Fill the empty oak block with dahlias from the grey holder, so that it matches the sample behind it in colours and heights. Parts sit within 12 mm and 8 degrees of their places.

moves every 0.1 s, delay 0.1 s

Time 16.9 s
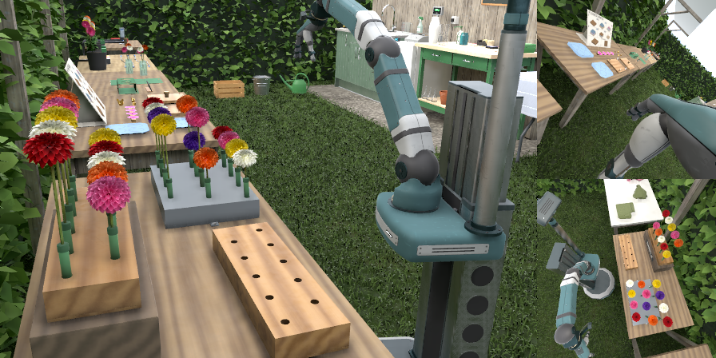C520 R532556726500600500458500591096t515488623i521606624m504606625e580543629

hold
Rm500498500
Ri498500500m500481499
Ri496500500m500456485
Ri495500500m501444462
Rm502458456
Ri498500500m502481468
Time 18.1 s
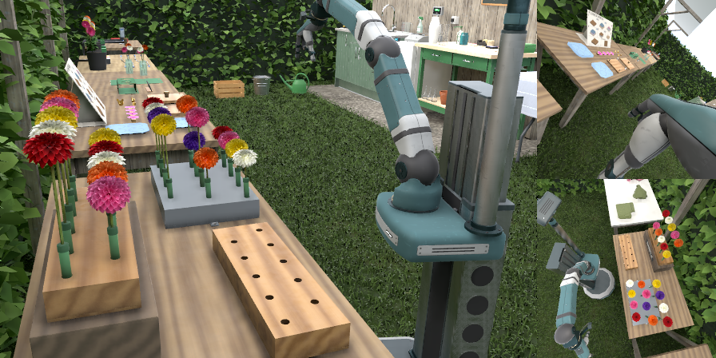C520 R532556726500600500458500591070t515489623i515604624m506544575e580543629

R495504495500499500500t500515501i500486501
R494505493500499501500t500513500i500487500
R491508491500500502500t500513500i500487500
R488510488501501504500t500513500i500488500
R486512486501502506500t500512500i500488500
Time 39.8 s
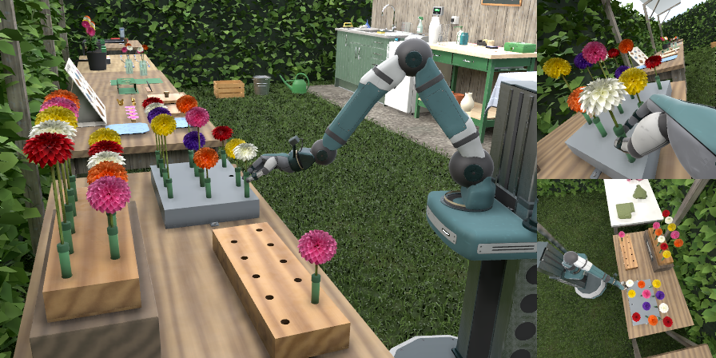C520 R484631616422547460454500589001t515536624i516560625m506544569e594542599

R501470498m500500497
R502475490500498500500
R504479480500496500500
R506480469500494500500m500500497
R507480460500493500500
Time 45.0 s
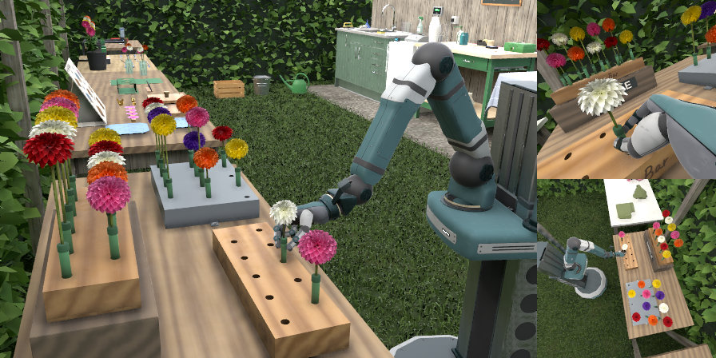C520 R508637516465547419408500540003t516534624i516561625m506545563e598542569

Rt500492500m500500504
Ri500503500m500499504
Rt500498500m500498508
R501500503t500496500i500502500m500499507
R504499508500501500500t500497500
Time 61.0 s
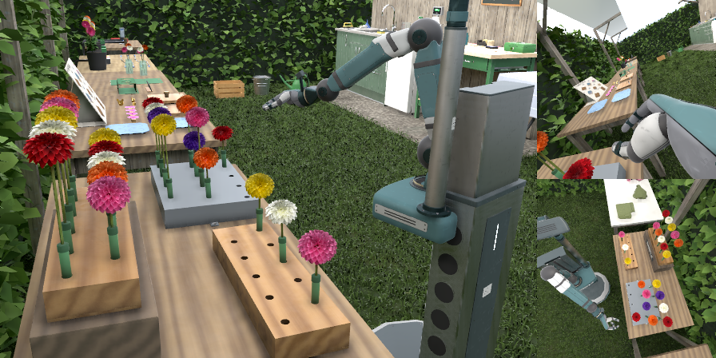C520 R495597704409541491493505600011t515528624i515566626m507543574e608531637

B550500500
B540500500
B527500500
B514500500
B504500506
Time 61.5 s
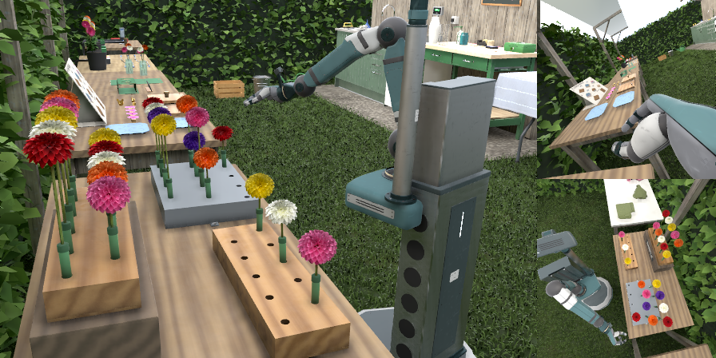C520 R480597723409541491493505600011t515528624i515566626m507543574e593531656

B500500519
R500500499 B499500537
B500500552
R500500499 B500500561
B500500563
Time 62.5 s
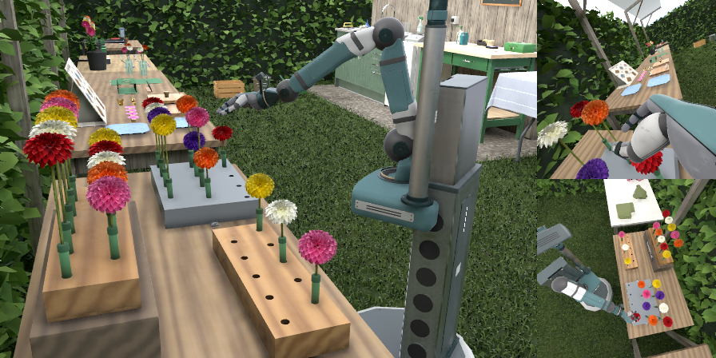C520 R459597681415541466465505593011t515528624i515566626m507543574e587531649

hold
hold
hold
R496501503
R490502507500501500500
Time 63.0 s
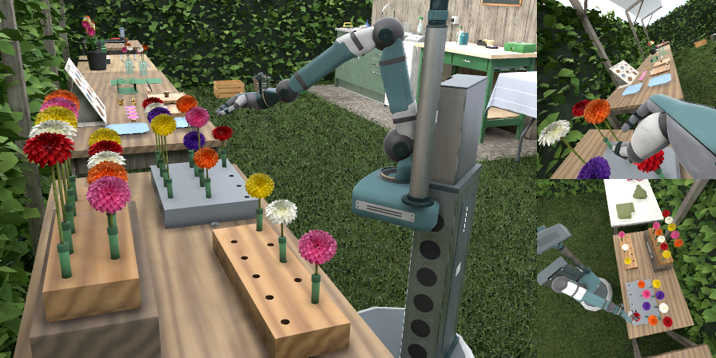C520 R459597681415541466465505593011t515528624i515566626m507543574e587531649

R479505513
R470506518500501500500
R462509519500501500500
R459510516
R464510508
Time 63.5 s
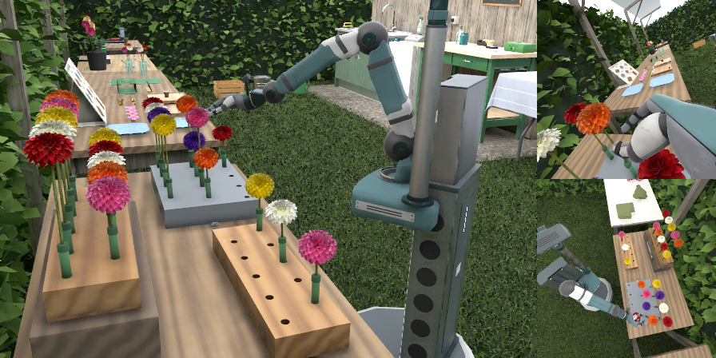C520 R449599687415541467466505594011t515528624i515566626m507543574e574535654

R471509501500499501500
R481507497500499501500
R488505496500499500500
R495502498
hold
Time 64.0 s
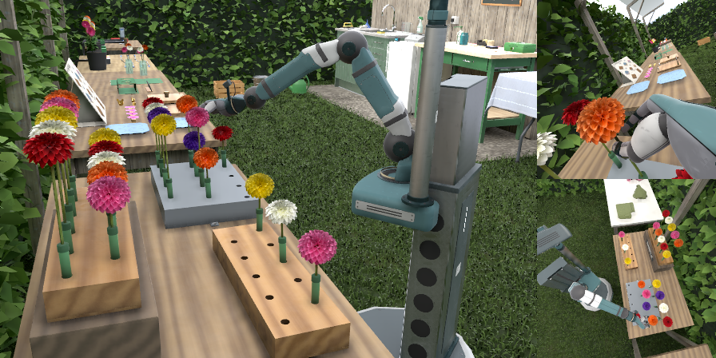C520 R432604689416541465464505593011t515528624i515566626m507543574e562542657

R500500500
R500500500
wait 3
R500500499500500500500t501503499i501495499
R500499497t500505499i501494499m500500498
R500499497t500502500i500497499m499500500
R500500497500499500500t500502500i500497499m500500498
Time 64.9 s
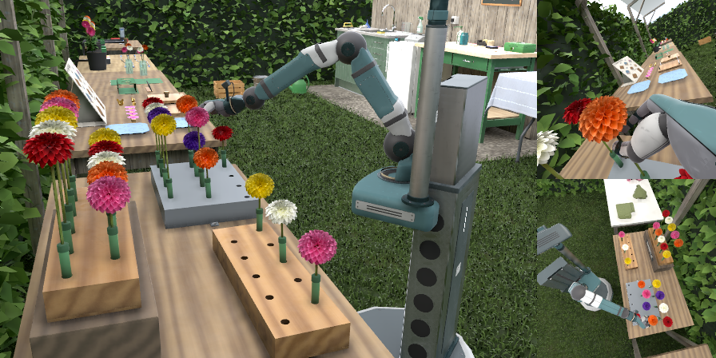C520 R432604688416541465464505593007t515530624i516562625m507543574e561542657

Rt500502501i500497501m500500501
Rt500503501i500498501
R500500500500500500500t500504500i500497500
Rt500505500i501494500
Rt500506500
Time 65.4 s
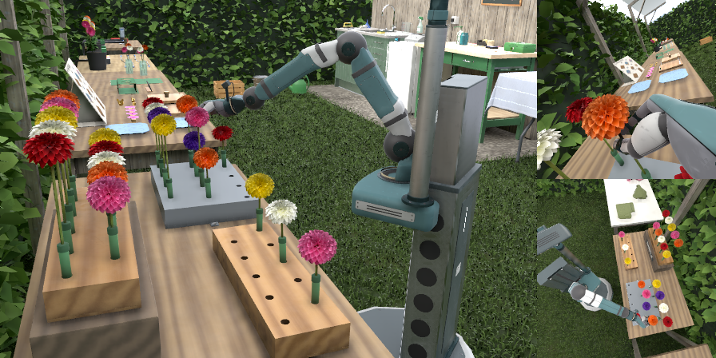C520 R432604687416541464463505593002t515534625i516558626m506543574e561542657

Ri501495500
Rt500501499
Rt500504498i500495498m500500498
Rm500500497
Rt501506498i501495498m500500497
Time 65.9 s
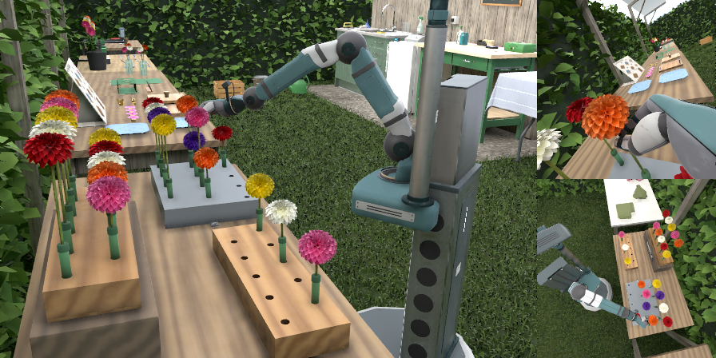C520 R432604687416541464463505593000t515537624i516554626m506543573e561542657

Ri501495499m500500497
R500499500m500500497
R501495499t500505499
R502489499
R504480498
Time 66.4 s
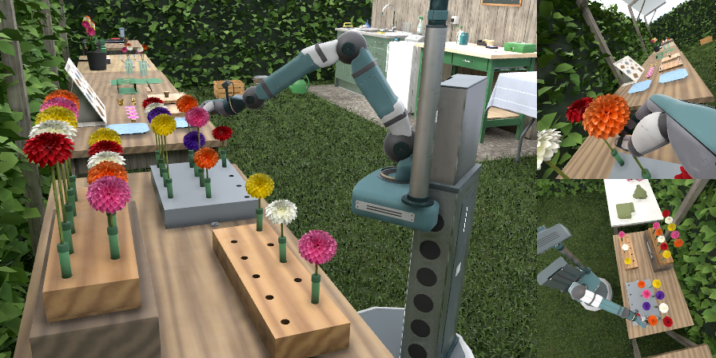C520 R432604687416541464463505593000t515538624i517554626m506543569e562541657

R505473497
R504467497
R502462499500500500500
R502455500
R505449500
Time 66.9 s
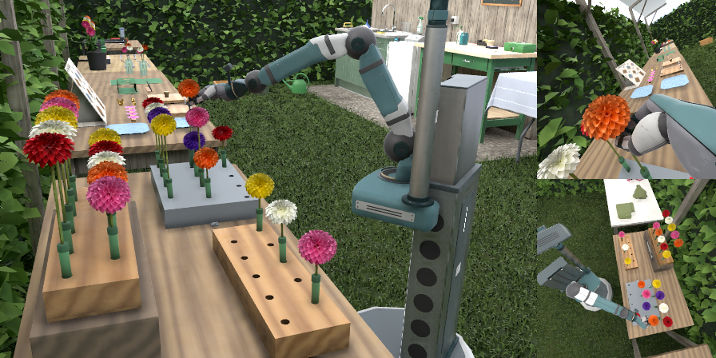C520 R434588686416541464463505593000t515538624i517554626m506543568e569537654

R510447498
R513448496
R517453491500499500500
R521460485
R525469478500497500500
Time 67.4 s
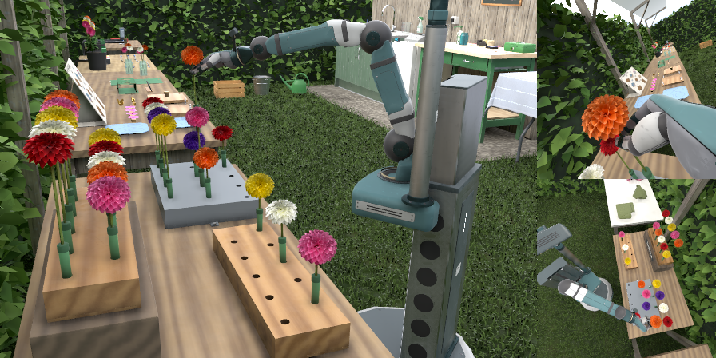C520 R438563685416541464463505593000t515538624i517554626m506543568e580533651

R528477471500496500500
R530485464500495500500t502505499
R531491458500494500500
R529497454500492500500
R526500452500491500500
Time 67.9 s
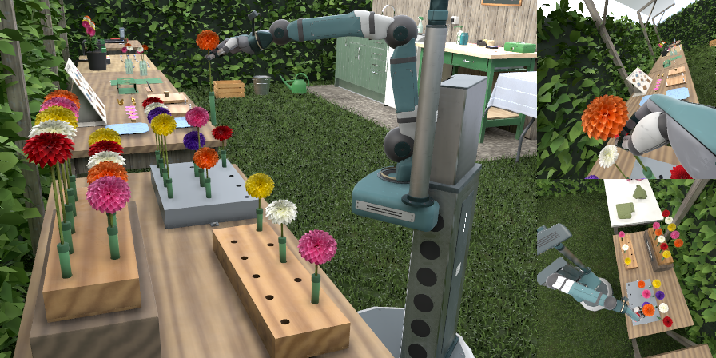C520 R453550670418540459457505590000t515538624i517554626m506543568e598529645

R522503451500491499500
R519504449500490499500
R516504447500489500500
R513505445500488500500
R509505445500488500500
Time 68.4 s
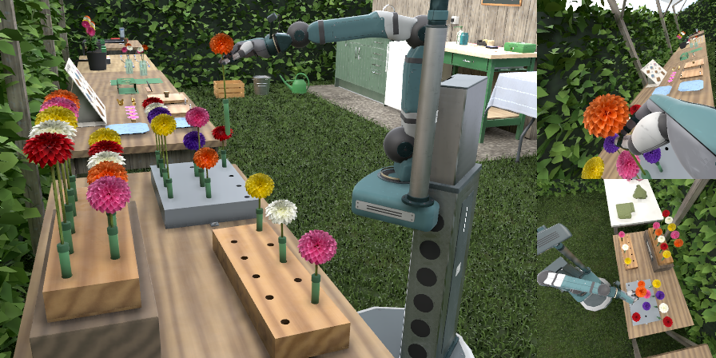C520 R466551644426541446443505582000t516538625i517554626m506543568e612529643

R507505444499488499500
R505505443499488499500
R503506443500488500500
R501506443500488500500
R500506443500488500500
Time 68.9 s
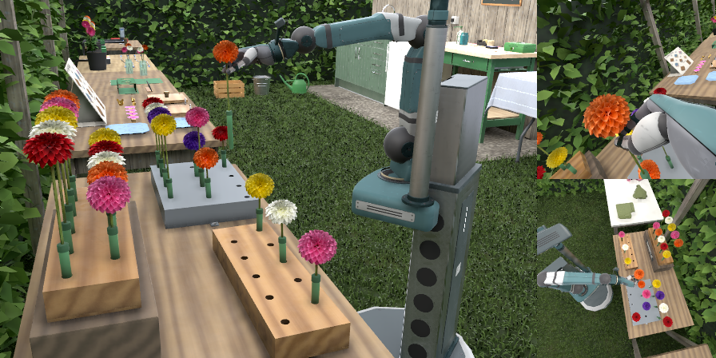C520 R471554612441541431426505567000t516538625i517554626m506543568e612529645

R499507443500489500500
R498508443499489500500
R498509443499489500500
R498510444500490500500
R499513445500490500500
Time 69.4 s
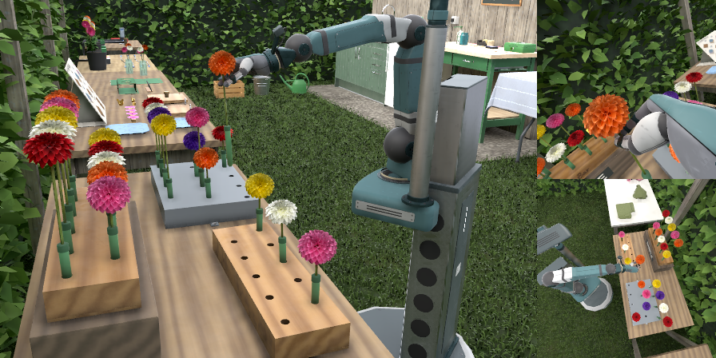C520 R471557583456541420414506550000t516538625i517554626m506543568e602529643

R500518446500491500500
R504524449499491501500
R508529452499492501500
R511533458500492500500
R513535463500493500500
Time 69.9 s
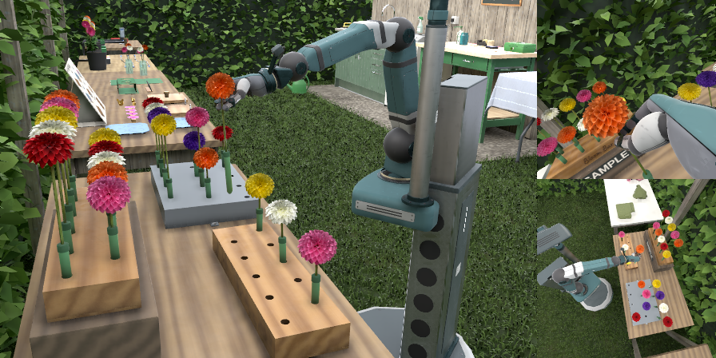C520 R472567558468541414407505537000t516538625i517554626m506543568e590531635

R512532471499495500500
R510527480500496500500
R507520488
R504513494500499500500
R502506498
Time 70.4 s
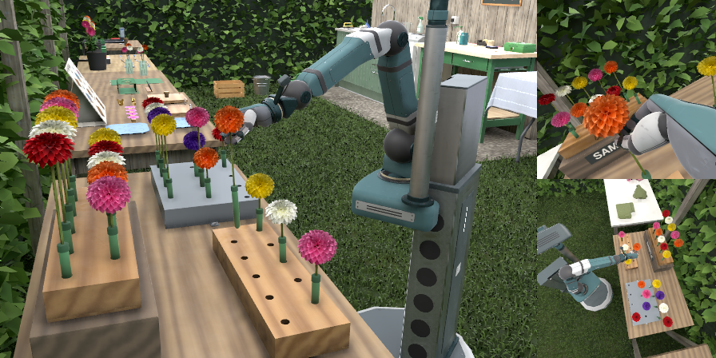C520 R477584542477541412404505527000t516538625i517554626m506543568e585532630

hold
R501500500
hold
hold
hold
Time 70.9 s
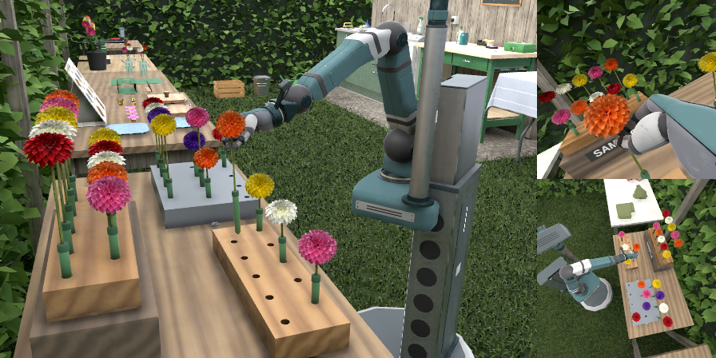C520 R478586541478541411404505527000t516538625i517554626m506543568e584533629

hold
hold
hold
R498502500
R497505499
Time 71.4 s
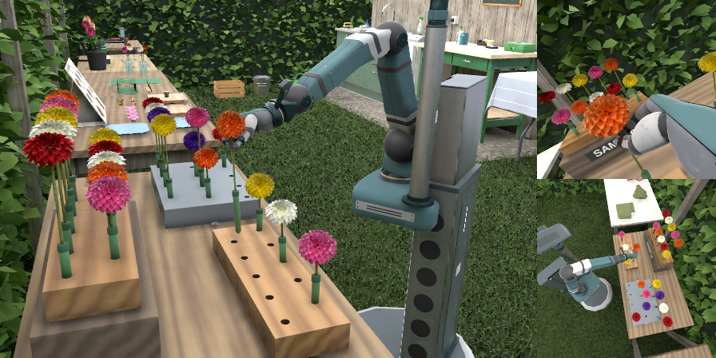C520 R478586541478541411404505527000t516538625i517554626m506543568e584533629

R496508498
R495509499
R495508499
R496507499
R498508500
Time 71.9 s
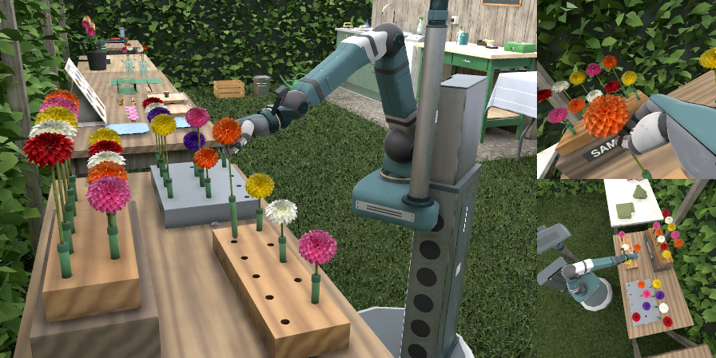C520 R476590540477541412404505527000t516538625i517554626m506543568e581534627

R500509500
R500506500
hold
R500500501
hold
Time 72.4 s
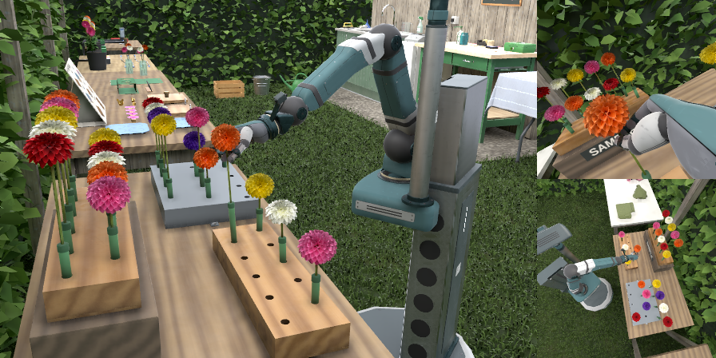C520 R475593540477541412404505527000t516538625i517554626m506543568e580534626

hold
hold
R502509500
R504518501
R507522502
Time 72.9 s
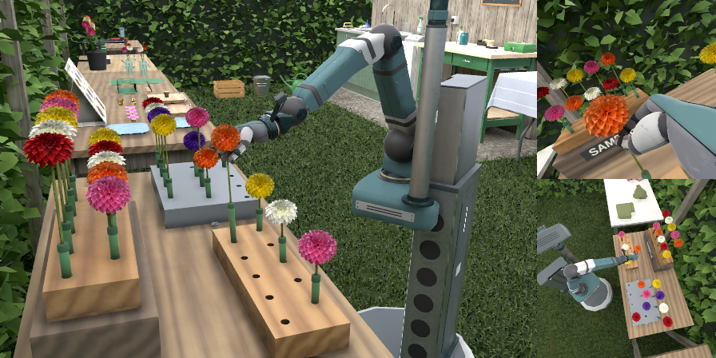C520 R475594540477541412404505527000t516538625i517554626m506543568e579535626

R508521503
R506517502
R503511501
R502505500
R501501500500500500500
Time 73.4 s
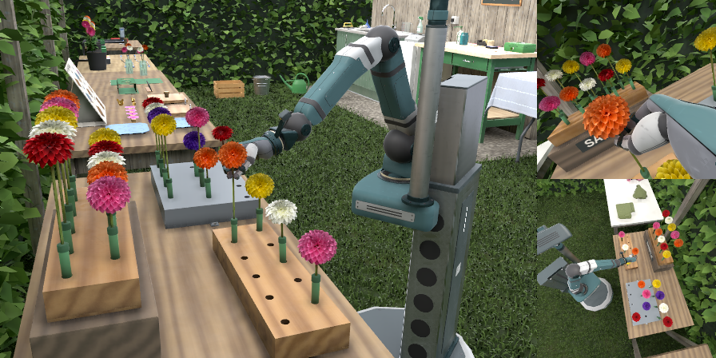C520 R478604541478541411404505527000t516538625i517554626m506543568e578536624

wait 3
Rt500502499i500497499
Rt499500500i499500500
Rt500498500i500502500
Rt500496500i500504500
Rt500492500i499512500m500500502
Ri499509499m500500504
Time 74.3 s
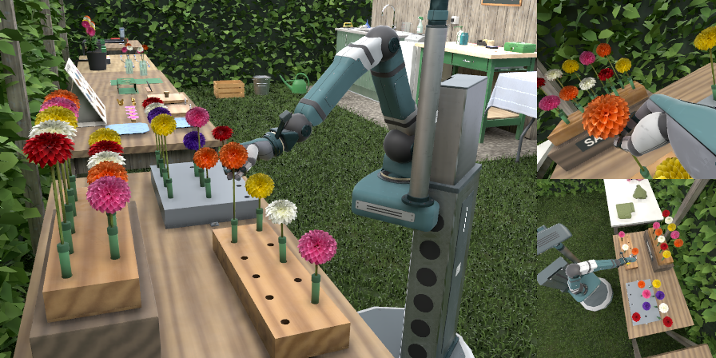C520 R478605541478541411404505526000t516536625i516555626m506543568e578536624

Rt499497500i499505500m500500502
Rm500500502
R501499503t500498500i500502500m500500502
R502497508500501500500
R504495516500502500500m500500502
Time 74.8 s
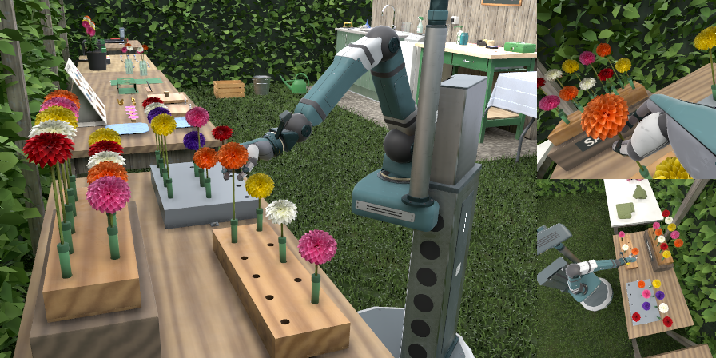C520 R479605542478541411404505527008t515530625i515564626m507543572e578535625

R505493526500503500500
R505492537500505500500
R503492546500507500500
R501494552500509500500
R499496553500509500500
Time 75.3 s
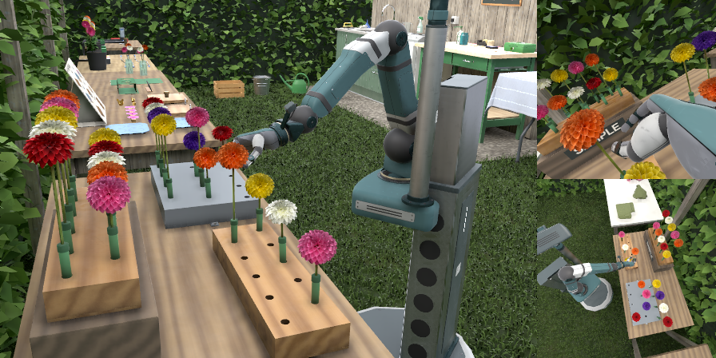C520 R481601558471540413406505534011t515528625i516565626m507543574e586532632

R497497553500510500500
R495498554500510499500
R494499554500511499500
R492499554501511500500
R490500554501511500500
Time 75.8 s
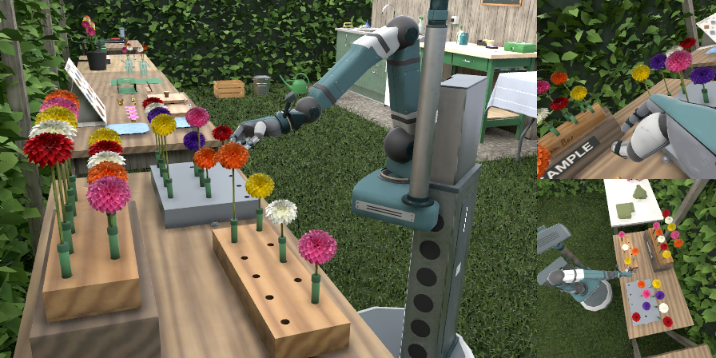C520 R479599583457540419413506549011t515528625i516565626m507543574e596529640

R488501554500512500500
R487500554500512500500
R485500553500512500500
R483501553500512500500
R482501553501512500500
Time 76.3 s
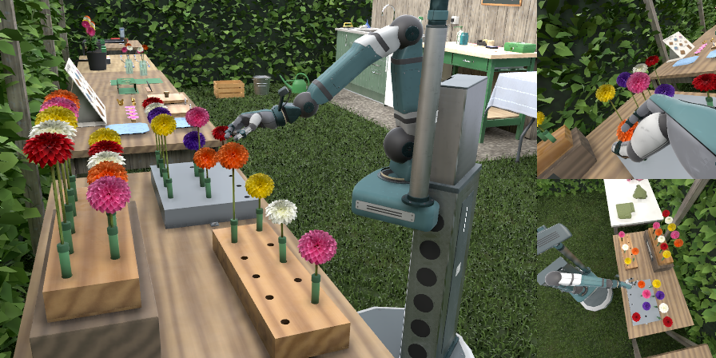C520 R473599614439540431427506568011t515528625i516565626m507543574e598529643

R480500552501511500500
R478500551500511500500
R476501550500510500500
R474501550500510500500
R472500549500509500500
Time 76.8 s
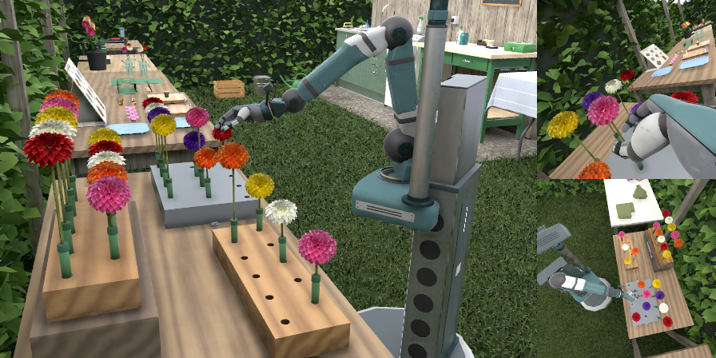C520 R462599641427540444441505581011t515528625i516565626m507543574e591530644

R469500547500508500500
R466500544500507500500
R463501542500506500500
R461502539500506500500
R459502537500505500500
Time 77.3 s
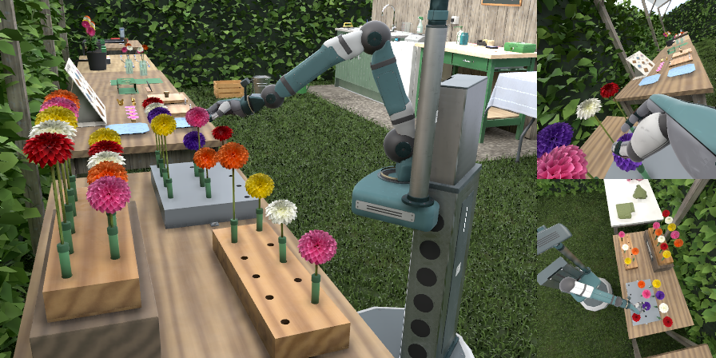C520 R445599664420541455453506588011t515528625i516565626m507543574e575534649

R457502534501504500500
R455503533501503501500
R454504530500503501500
R453505527
R457506521500501500500
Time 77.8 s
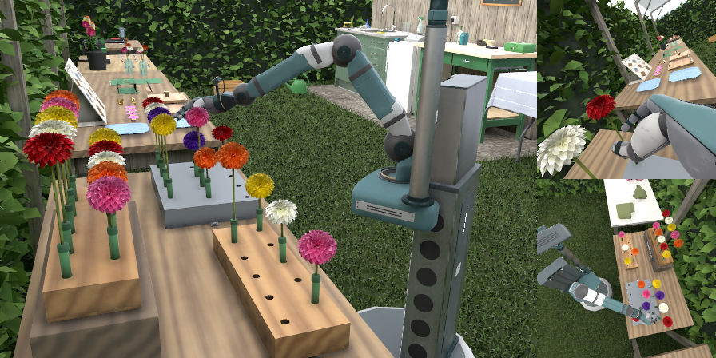C520 R421601682418541461459505591011t515528625i516565626m507543574e556545656

R465507512
R474506504
R482505499500499501500
R490504498
hold
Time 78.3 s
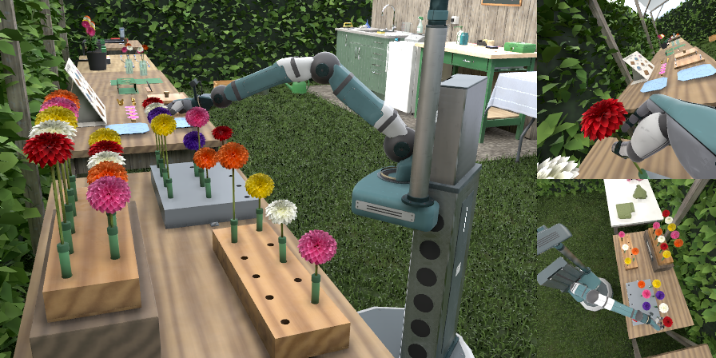C520 R404604687418541461460505591011t515528625i516565626m507543574e542558660

hold
hold
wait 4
R499500498t500505499i500497499
R499499497t500506499i500495499m500500498
Rt500506500i500495500m500500501
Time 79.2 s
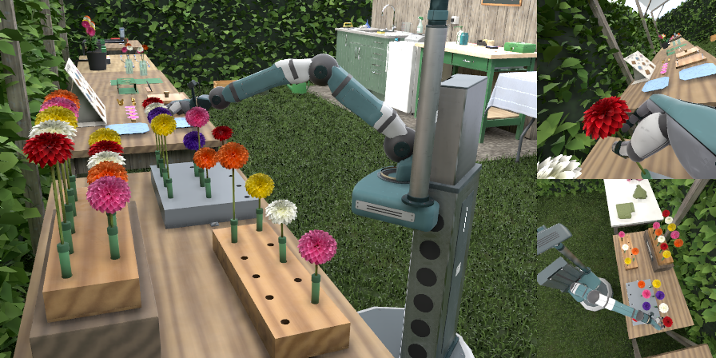C520 R403604686418541461459505591008t515530624i516564625m507543574e541559660

Rm500500501
Rt500503500i500497500
Rt500504500i501496500
Rt500505500i501496500
Ri500496500
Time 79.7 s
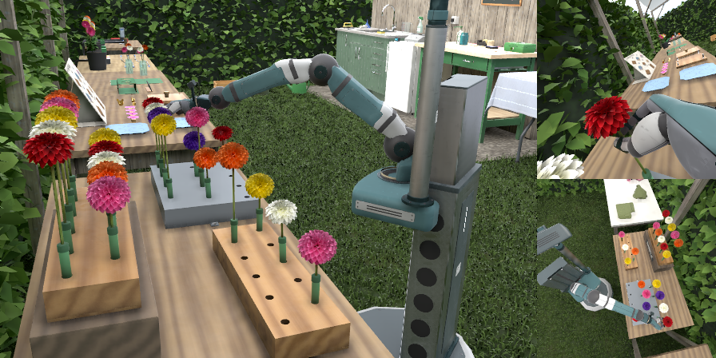C520 R403604686418541461459505591000t515536624i516559625m507543574e541559660

Rt500505500i500496500
Rt499500500i500496500
Rt500503499i501497499m500500499
Rt500505498i501496498m500500497
Rt501508498i501496499
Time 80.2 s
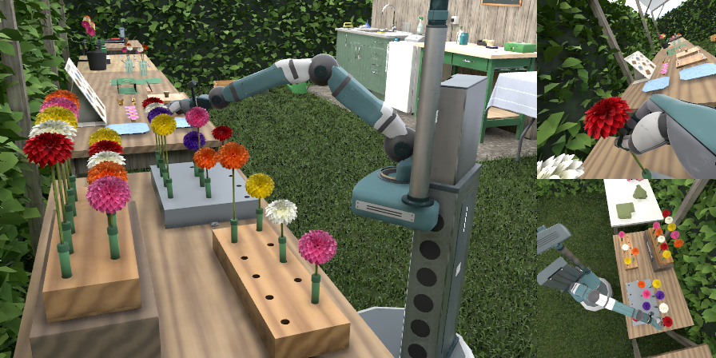C520 R403604686418541461459505591000t515538625i516555626m507543574e541559660

Rt500507498m500500497
Ri500495499m500500497
Rt500505499i500494498
hold
R501495500
R502489499
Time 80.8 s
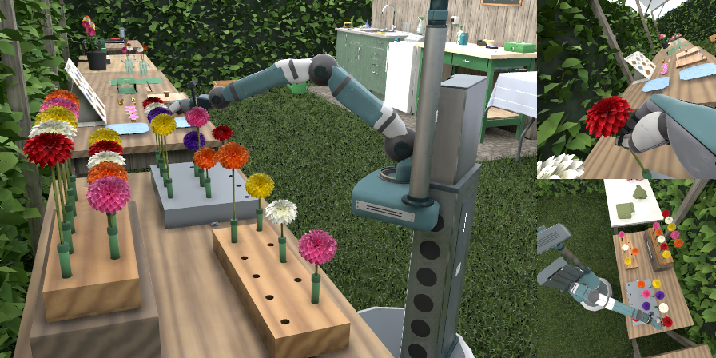C520 R403604686418541461459505591000t515540625i516555626m507543569e541559660

R504480497500500500500
R506472496m500501499
R505464497
R504458499
R508450498
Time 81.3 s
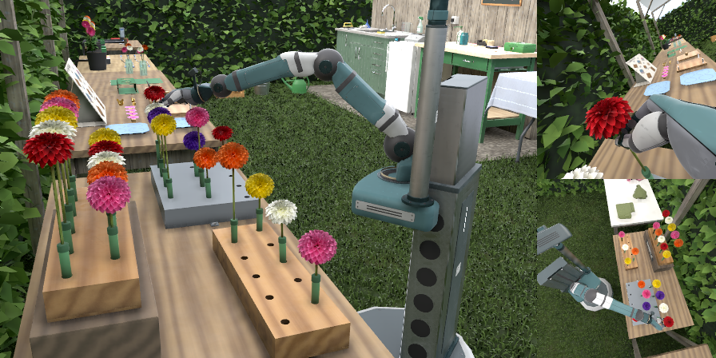C520 R405592685418541460459506591000t515540625i516555626m507544568e545554658

R516443495
R526440491
R533443488500499500500
R540451485
R546459482500499500500
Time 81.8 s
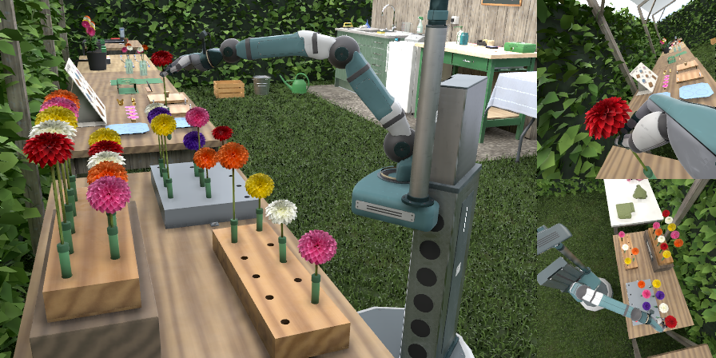C520 R416562681418540460458505591000t515540625i516555626m507544568e558543655

R552470477500498500500
R555479472500497499500
R556488467500496499500
R556495463500495499500
R553501457500494500500
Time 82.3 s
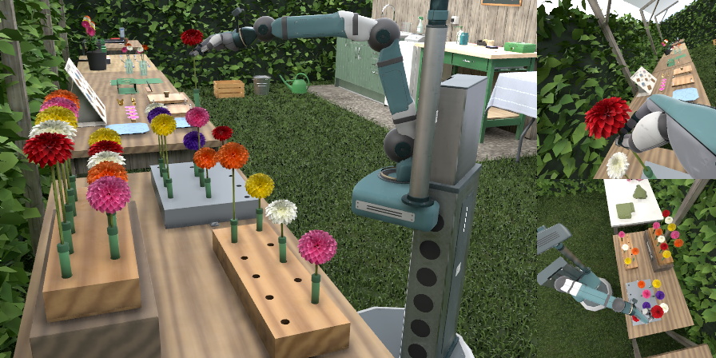C520 R441548670419540458456505590000t515540625i516555626m507544568e587531647

R547505451500492500500
R538508445500490499500
R530508440500488499500
R519508434500486499500
R509507431500485499500
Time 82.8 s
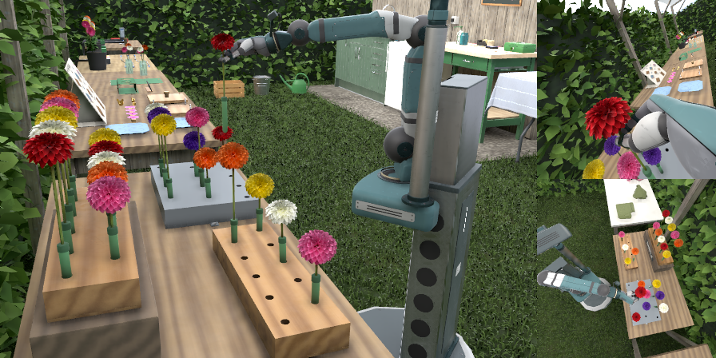C520 R468549642427540445442505581000t515540625i516555626m507544568e612529643

R499505429500485499500
R494504428500485500500
R489504428500485500500
R487503428500486500500
R485503428500487500500t502505498
